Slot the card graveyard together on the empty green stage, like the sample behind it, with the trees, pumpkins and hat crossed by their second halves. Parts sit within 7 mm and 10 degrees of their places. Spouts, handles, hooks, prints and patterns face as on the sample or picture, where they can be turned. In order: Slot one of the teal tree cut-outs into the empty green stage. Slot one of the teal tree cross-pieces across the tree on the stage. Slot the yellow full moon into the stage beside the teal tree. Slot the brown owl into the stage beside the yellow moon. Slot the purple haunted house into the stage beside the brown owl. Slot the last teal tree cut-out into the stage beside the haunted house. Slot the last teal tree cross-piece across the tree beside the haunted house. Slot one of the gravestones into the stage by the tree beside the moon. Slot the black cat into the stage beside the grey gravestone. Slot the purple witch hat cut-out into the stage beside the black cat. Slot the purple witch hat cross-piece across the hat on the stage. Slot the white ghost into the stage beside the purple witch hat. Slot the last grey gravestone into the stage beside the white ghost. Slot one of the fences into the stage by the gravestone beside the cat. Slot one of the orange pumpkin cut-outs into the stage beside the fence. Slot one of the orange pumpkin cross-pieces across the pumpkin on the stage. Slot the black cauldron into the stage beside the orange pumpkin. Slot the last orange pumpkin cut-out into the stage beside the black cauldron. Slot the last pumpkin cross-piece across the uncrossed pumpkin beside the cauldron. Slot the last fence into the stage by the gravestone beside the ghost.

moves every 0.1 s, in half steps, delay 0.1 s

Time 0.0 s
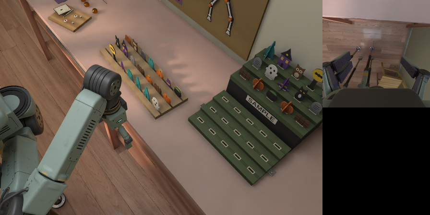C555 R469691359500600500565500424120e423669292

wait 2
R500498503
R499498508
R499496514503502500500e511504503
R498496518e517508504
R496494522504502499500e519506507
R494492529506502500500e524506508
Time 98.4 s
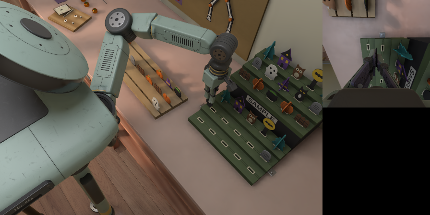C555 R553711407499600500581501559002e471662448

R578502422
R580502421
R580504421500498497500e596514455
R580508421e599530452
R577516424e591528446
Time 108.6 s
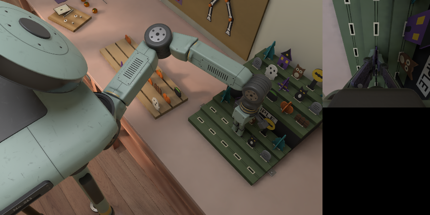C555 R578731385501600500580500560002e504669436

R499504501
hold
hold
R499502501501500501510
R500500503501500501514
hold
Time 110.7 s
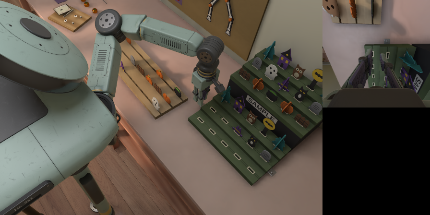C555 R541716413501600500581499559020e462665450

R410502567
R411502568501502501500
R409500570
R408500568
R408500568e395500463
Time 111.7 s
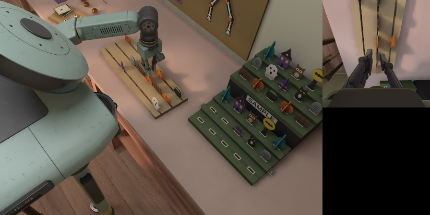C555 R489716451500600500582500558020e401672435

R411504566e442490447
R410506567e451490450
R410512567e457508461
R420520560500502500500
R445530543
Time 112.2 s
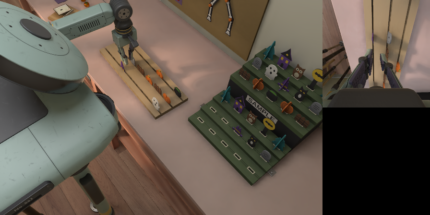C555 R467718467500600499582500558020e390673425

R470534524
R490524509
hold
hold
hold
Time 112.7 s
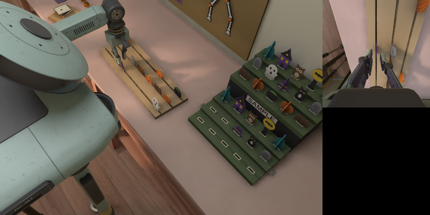C555 R461724472500600499582500557020e387677423

hold
R500516500
R499530499500500500494
R499534499
R500526500501500501481
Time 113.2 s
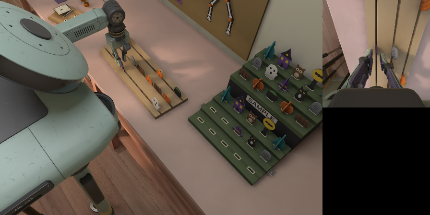C555 R461728472500600499582500557016e386679423

R500516500
hold
R500498500
hold
hold
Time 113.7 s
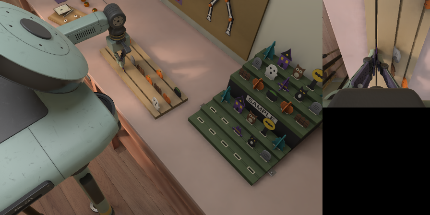C555 R461731472499600500582500557003e386680423

R499498501
R499488501
R500472500
R501452499500502500500
R507438493500506500500
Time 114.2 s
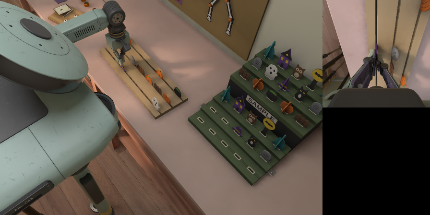C555 R461726472500600500582500557002e386679423

R534440475500516500500
R564452454500526500500
R583468440500530500500
R589480434499532499500
R589488434497530500500
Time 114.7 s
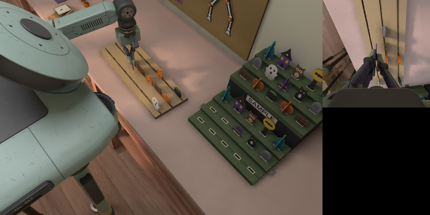C555 R475714462499600501592500540002e392672427

R590492433499530499500
R589494434499530499500e561480539
R590492433499532499500
R589492434500530500500
R589492434500530500500
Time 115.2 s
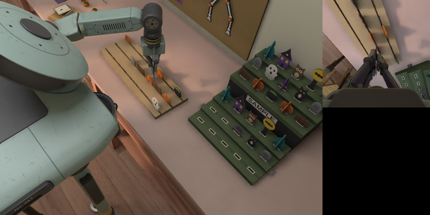C555 R499711443500600500599500511002e409666438

R587492436499530499500
R590492433499532499500
R587494436499530499500
R589492434499530499500e602480516
R589492434499530499500e603480508
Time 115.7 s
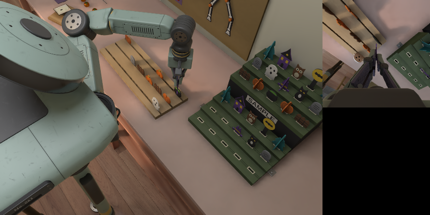C555 R524709425499600500598501483002e435661447

R590492433500532497500
R589492434501532499500
R587492439500530500500e618518500
R587492436499530499500e616528496
R589494434499530499500
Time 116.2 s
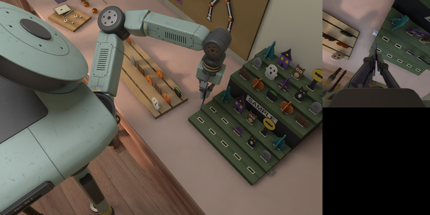C555 R548707407499600500589501455002e465659448

R589494434501530499500
R587496436500530497500
R587506436500530497500
R581514441499530499500
R559526458499532499500
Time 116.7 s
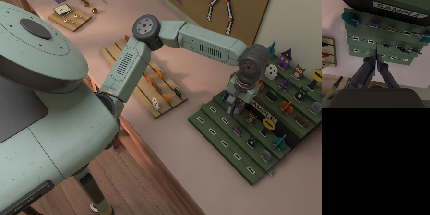C555 R572707389499600500573501431002e495661439

R531532481500528497500
R512522495500518497500
hold
R500500500
hold
R500502500
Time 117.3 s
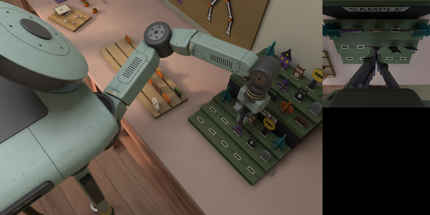C555 R578711385500600500560500420002e504666434

R499514501
R499526501
R500532500
R500532500
R500534500
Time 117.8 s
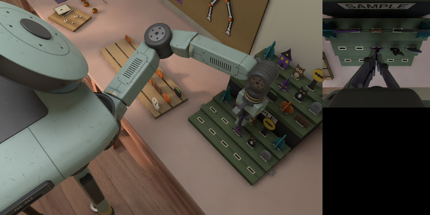C555 R578717385500600500560500420002e504668435

R500534500
R500532500
R500526500
R500510500
R501504501
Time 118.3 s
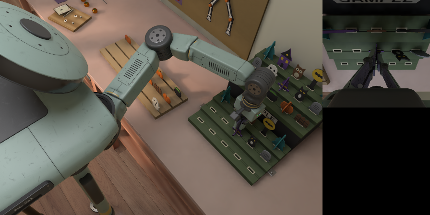C555 R578723385500600500560500420002e504671437

R500502500
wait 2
R500500500500500500510
R501500501500500500514
hold
R500498500
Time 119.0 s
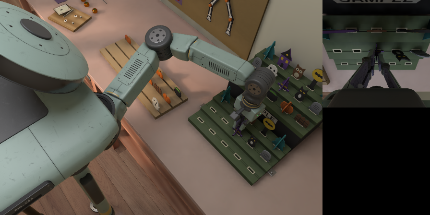C555 R578723385500600500560500420016e504671437

hold
R500494500
R500476500
R496458501500496500500
R474454510500482500500
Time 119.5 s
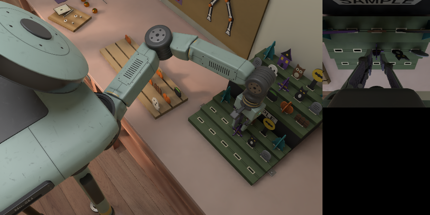C555 R578721385500600500560500420020e504670436

R451462520500470500500
R435474526500464500500
R430486530501464501500
R427494530500464503500
R427498530499464501500
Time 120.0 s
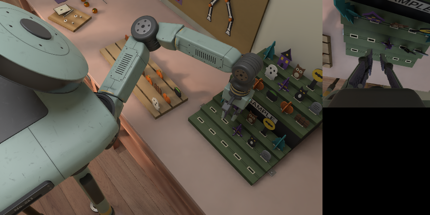C555 R565712390501600500579500438020e491664441

R427500530499462501500
R427500530499464501500
R427500530501464501500e417484515
R430500530501464501500e419484508
R427502530500462503500
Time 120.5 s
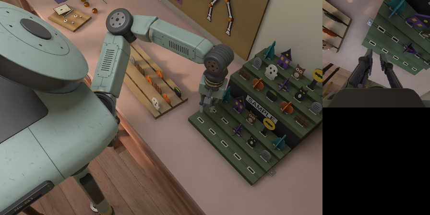C555 R545712398501600500595499468020e470661448

R427502530499464501500
R427502530499464501500
R427500530500464500500
R427502530501464501500
R429504528500464503500
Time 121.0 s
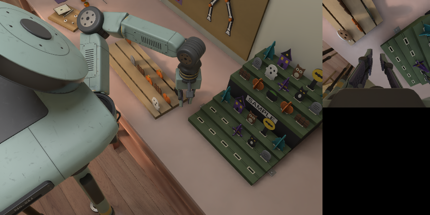C555 R525712407501600500600499503020e445660448

R429504528499464501500
R429506528499464501500
R432514529501464501500
R435522529501464501500e417508467
R453528520499466501500
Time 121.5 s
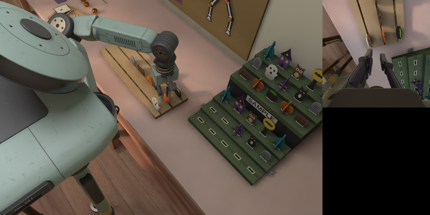C555 R506714414501600500593499537020e420663443

R472532511499466501500
R490520504501478501500
R499506501
R500500500
hold
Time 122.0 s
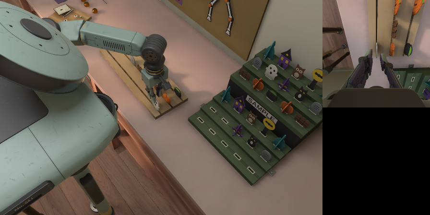C555 R499720417500600500582500557020e411663438

R500504500
R501524501
R501544501500500500494
R500548500
R500540500500500500482
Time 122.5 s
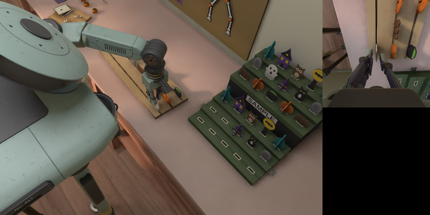C555 R499726418500600500582500557016e411665439

R500522500
hold
R500498500
hold
hold
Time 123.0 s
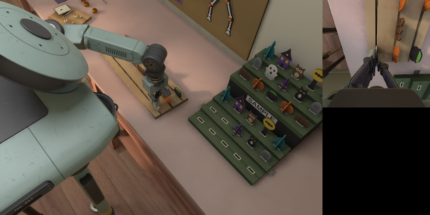C555 R499730418500600500582500557002e412667440

R500498500
R500488500
R500474500
R500454500
R507440499
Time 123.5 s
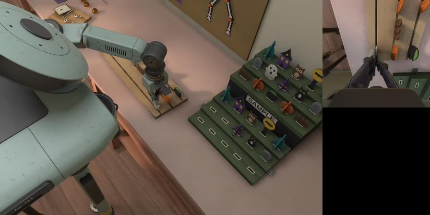C555 R499726418500600500582500557002e411666440

R540444488e547482520
R575456479e594486540
R597472473500498500500e622496547
R605484471e631504542
R604494472
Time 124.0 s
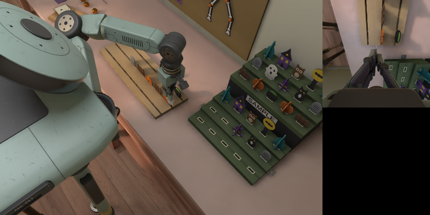C555 R516714413499600500582500558002e429662446

R604498472e621502516
R605498471500498497500e623516512
R607500469e618508500
R607502469
R604504472501498499500
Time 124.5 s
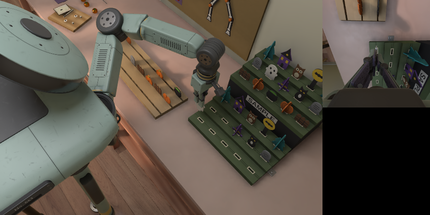C555 R544713405499600500581501559002e463663449

R604510472
R598518475500498497500
R568528483
R533534492
R511524498
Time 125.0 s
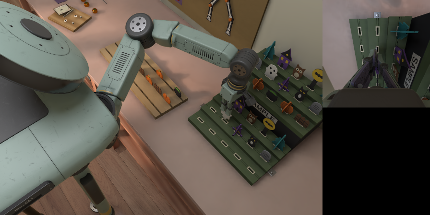C555 R567718398499600500580500560002e488663443

hold
hold
hold
R500508500
R500516500
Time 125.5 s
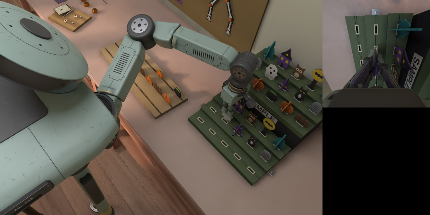C555 R568720398500600500580500560002e489664443

R500524500
R500528503
R501526501
R500522500
R500508500
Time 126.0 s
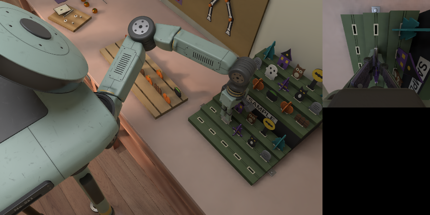C555 R568726398500600500580500560002e489667444

R500504500
R500502500
hold
hold
R500500500499500501510
R500500500499500501514
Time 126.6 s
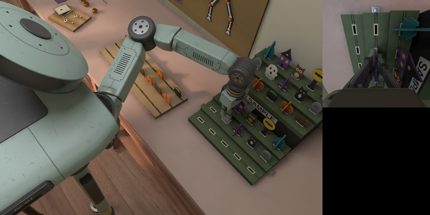C555 R568726398500600500580500560005e490667443

hold
hold
hold
R500494500
R500474500
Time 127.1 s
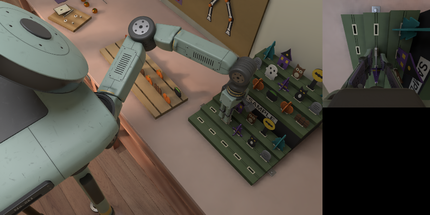C555 R568726398500600500580500560020e490667443

R496452504
R478440520
R455442537
R437462556
R427484565
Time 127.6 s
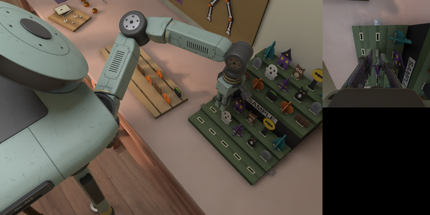C555 R561713404500600500580500560020e483662444

R421498568
R419502569500502500500
R418504570
R418506570
R419506569
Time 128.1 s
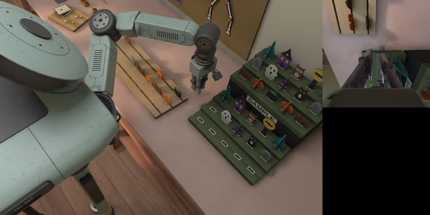C555 R539712423501600500581499559020e456665451

R419506569
R421506570
R419506572501502501500
R419506569e415504477
R418506570e414488467
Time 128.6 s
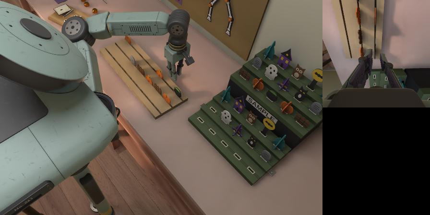C555 R517714442501600500581499558020e431671450

R419504569e424498469
R418504570
R421504568e440502468
R421506570501502501500e443486463
R418506570e448496466
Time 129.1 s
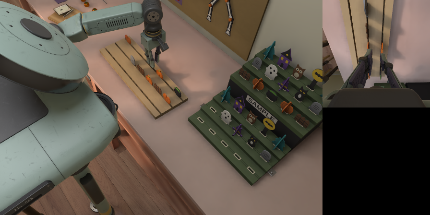C555 R495715461501600500581500558020e410672441

R419510569e455514473
R424520568e463522479
R430526562
R451532541500502500500
R475534520
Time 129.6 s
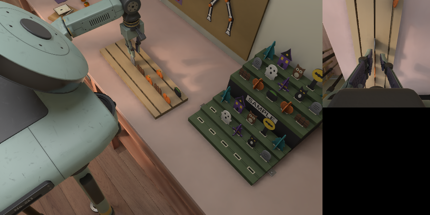C555 R475720479500600500582500557020e399675434

R491522508
R500506503
hold
R500500500
R500504500
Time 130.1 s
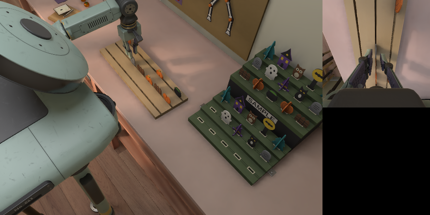C555 R473724480500600500582500557020e397678434

R499524499
R499544499500500500494
R499548499
R500542500500500500481
R500522500
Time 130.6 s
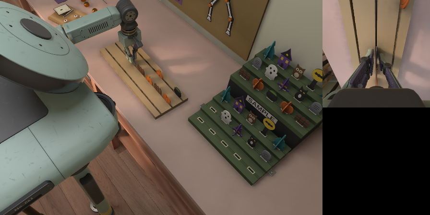C555 R472733480500600500582500557013e396682434

hold
hold
hold
hold
R500498500
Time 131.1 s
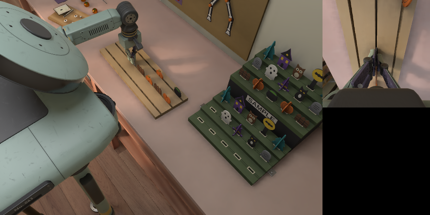C555 R472734480500600500582500557002e395683434

R500486500
R500472500
R501450499
R507434496
R531436475
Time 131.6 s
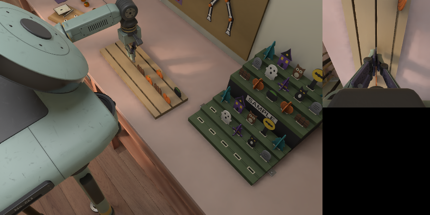C555 R473724480500600500582499557002e397678433

R558446454
R577464437499498501500
R585480433
R586492431
R588496430
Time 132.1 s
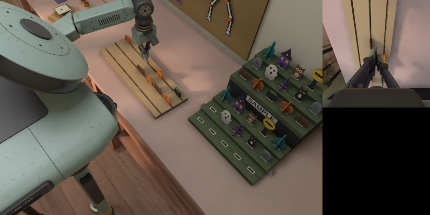C555 R493715464500600500582500558002e408670439

R586498431
R588500430500498500500
R589500429
R589498429
R588498430
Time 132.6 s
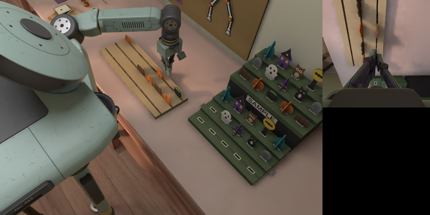C555 R515715446499600500581501558002e423665445

R588498430500498497500
R588498430e595506520
R586500431e601514517
R585504433
R588506430
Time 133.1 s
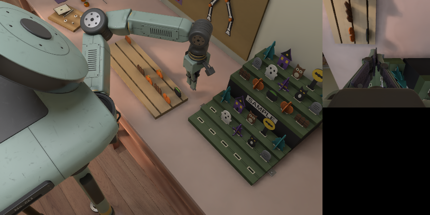C555 R538715427499600500581500559002e449663450

R586516431
R577530439499498499500
R551540460
R525540480
R509526495
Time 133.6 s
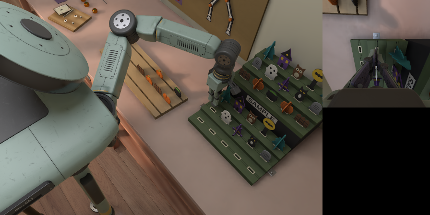C555 R557722412499600500580501560002e474663447

hold
hold
hold
R497508500
R497516500
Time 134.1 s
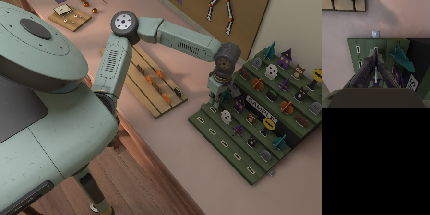C555 R558724412500600500580500560002e475664448

R499524499
R500528500
R500528500
R500522500
R500508500
